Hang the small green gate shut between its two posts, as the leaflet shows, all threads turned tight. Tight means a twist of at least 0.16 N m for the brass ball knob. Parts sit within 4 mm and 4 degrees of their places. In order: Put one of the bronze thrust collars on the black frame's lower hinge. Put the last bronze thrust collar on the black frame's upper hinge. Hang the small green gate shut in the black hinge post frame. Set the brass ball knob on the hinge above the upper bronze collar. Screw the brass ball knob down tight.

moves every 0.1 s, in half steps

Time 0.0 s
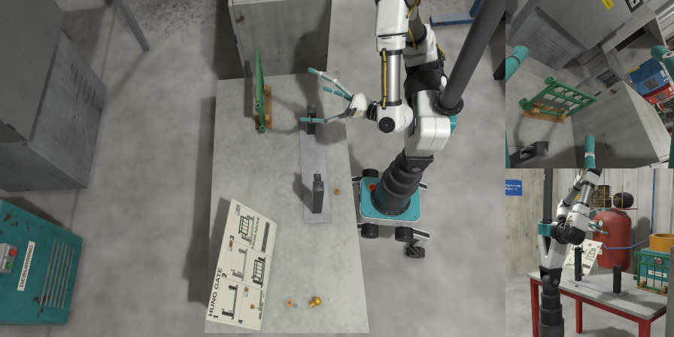C564 R516770448417519552544465583175t500404700i583548700m417548700e571690470

R503498497
R503480497t500506500i495497500m505497500
R503452497t500512500i490494500m510494500
R503444497t500512500i490494500m510494500
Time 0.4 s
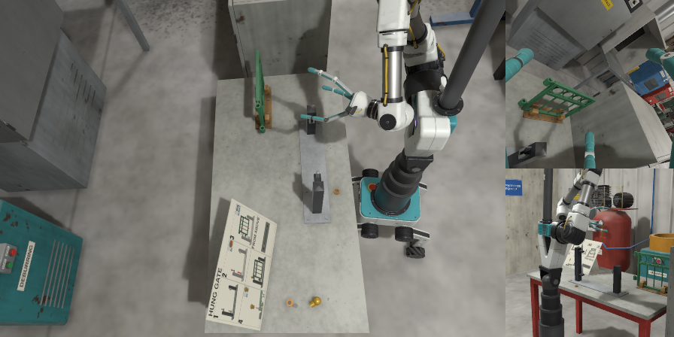C564 R516767448417519552543465583166t500410700i578545700m422545700e572689472

R503458500t500511500i491495500m509495500
Rt500511500i490495500m510495500
Rt500511500i490495500m510495500
Rt500511500i491495500m509495500
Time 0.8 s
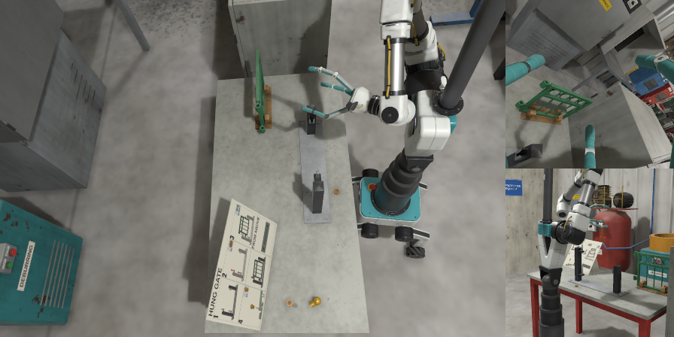C564 R516762449417519552544465583133t500427700i563537700m437537700e575688476

Rt500511500i491494500m509494500
Rt500511500i491494500m509494500
R501498496t500511500i490494500m510494500
R503498494t500511500i490494500m510494500
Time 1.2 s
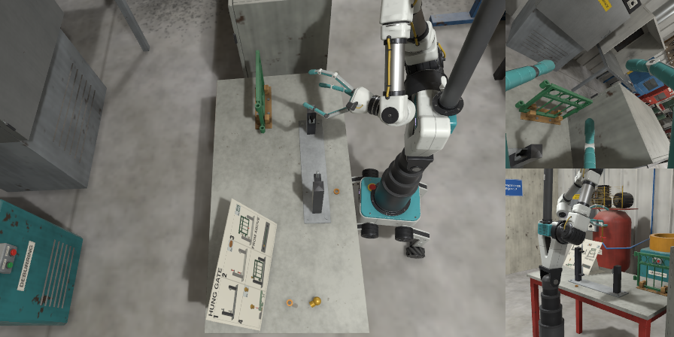C564 R516762449417519552544465583109t500440700i553531700m447531700e575688476

R504496493t500511500i490494500m510494500
Rt500511500i490494500m510494500
Rt500512500i490494500m510494500
Rt500512500i490494500m510494500
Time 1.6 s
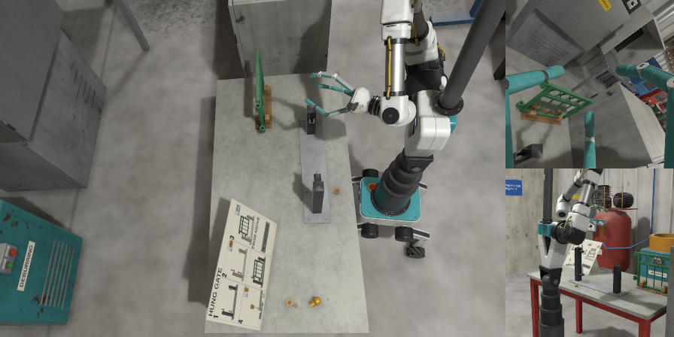C564 R516762448417519552544465583076t500457700i539522700m461522700e575688476

Rt500512500i489494500m511494500
Rt500512500i489494500m511494500
Rt500511500i489494500m511494500
R503494497t500506500i495497500m505497500
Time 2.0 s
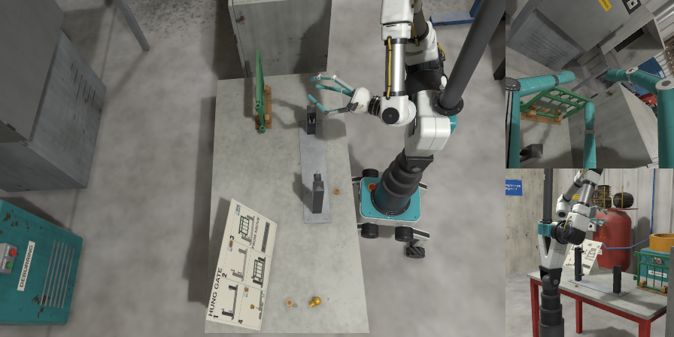C564 R516762448417519552544465583046t500472700i526515700m474515700e575688476

R503482497e485494507
R504468496t500501500i498499500m502499500e475484512
R504452496e471472513
R503440497e476464516
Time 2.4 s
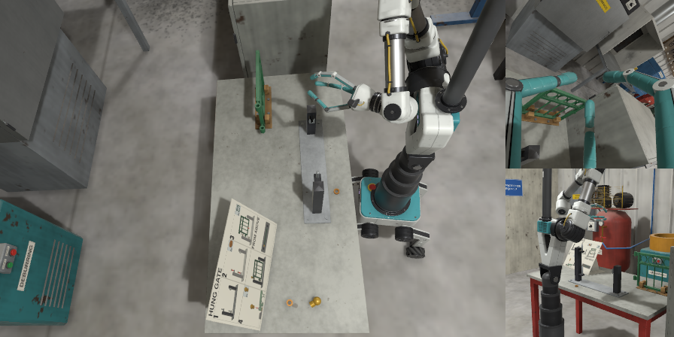C564 R516758448417519552544465583042t500473700i524514700m476514700e572686477

R503430497e483458520
R501430499e485456519
R501436499e486454512
R503440497e487454507
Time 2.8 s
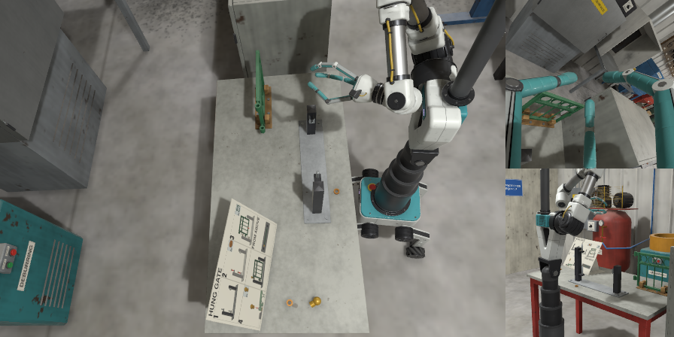C564 R517746448417519552544465583041t500473700i523513700m477513700e570678480

R501442496e489454506
R501444496e489454506
R501442499e487456507
R501444499e486456506
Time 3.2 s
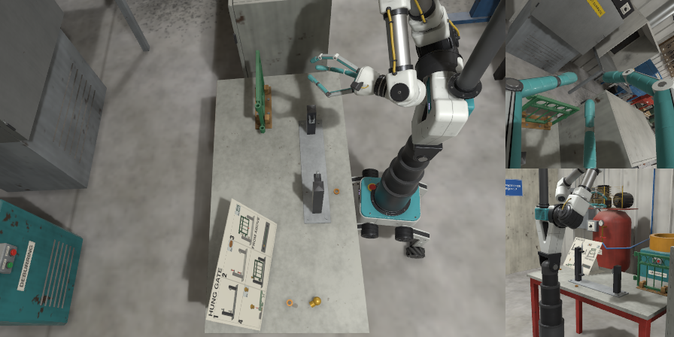C564 R517737448417519552544465583041t500473700i523513700m477513700e568670481

R500442497e487454507
R500444497e490452504
R501444496e494450503
R503450497e494450500
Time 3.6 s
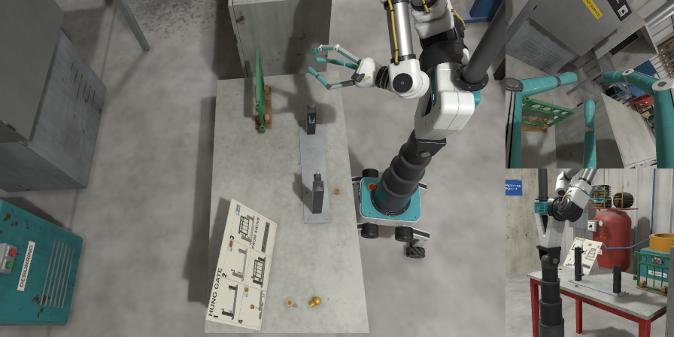C564 R516727448417519552544465583041t500473700i523513700m477513700e566662482

R503460497e491454494
R503476497
hold
hold
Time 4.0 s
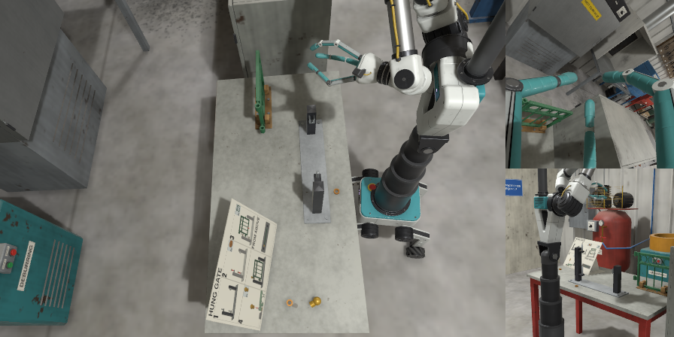C564 R516723448417519552543465583041t500473700i523513700m477513700e565656481

hold
B500501500
B498504499
R501496496 B494510498
B490518497
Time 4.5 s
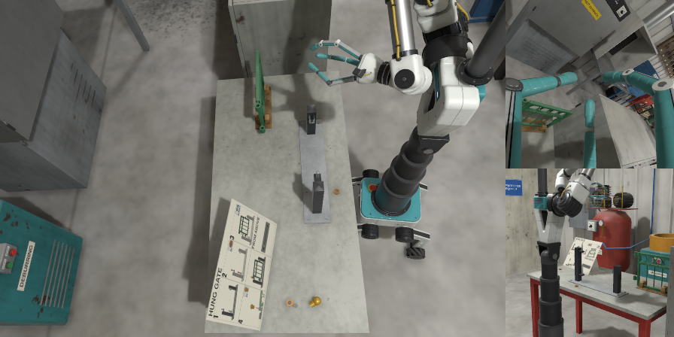C564 R516723448417519552544465583041t500473700i523513700m477513700e566656479

B486525495
B482531494
B479537493
B477542492
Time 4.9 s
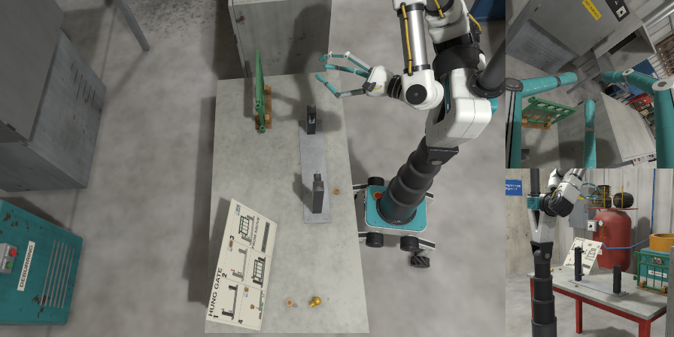C564 R523723435418519553545465582041t500473700i523513700m477513700e572656464

B474546491
B471550490
B469555489
B467559489
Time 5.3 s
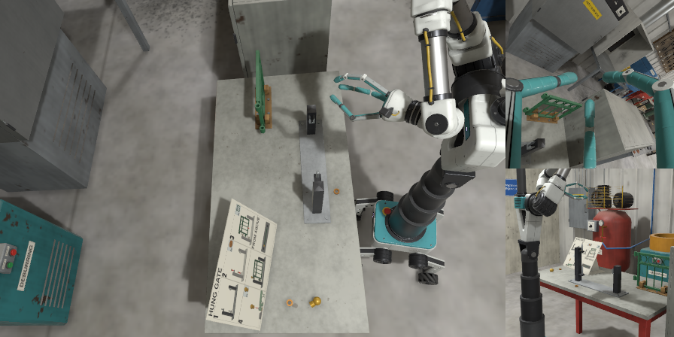C564 R532723415419519556547465581041t500473700i523513700m477513700e582656444

B466561488
B465563488
B464564488
B463564488
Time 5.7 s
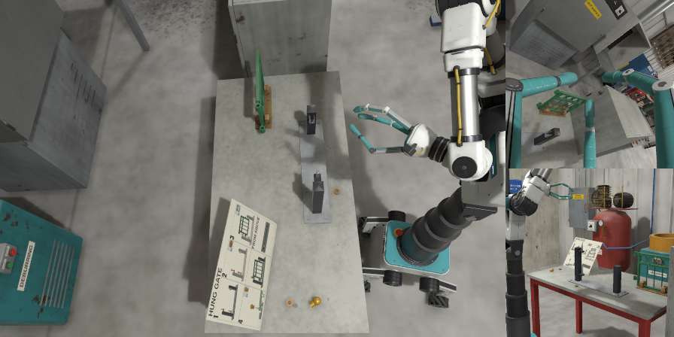C564 R541723392421519558550465579041t500473700i523513700m477513700e594656417

B464564487
B465563488
B466561488
B467558489
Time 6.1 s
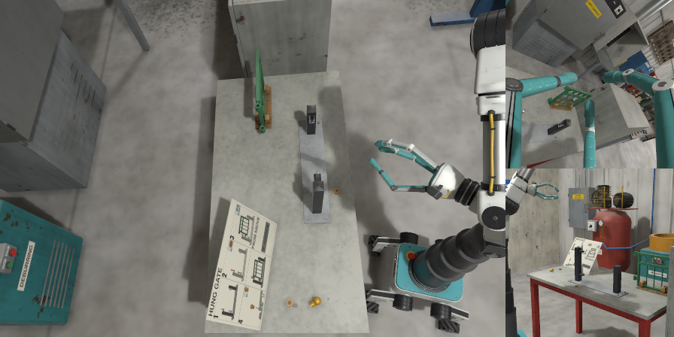C564 R551723366423519561553465577041t500473700i523513700m477513700e605656390

B469555489
B472551490
B474547491
B476542492
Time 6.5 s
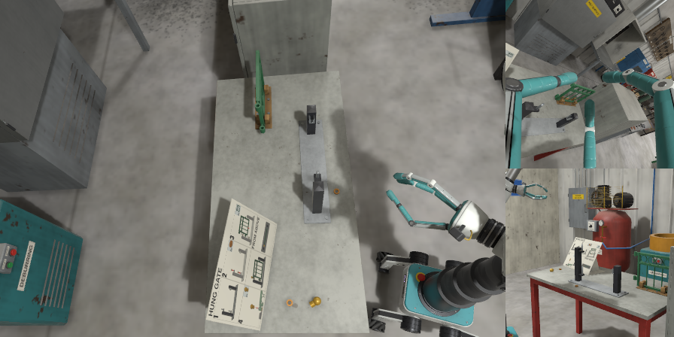C564 R559723344425519564555465576041t500473700i523513700m477513700e613656367

B479536493
B483530494
B487524495
B491517497
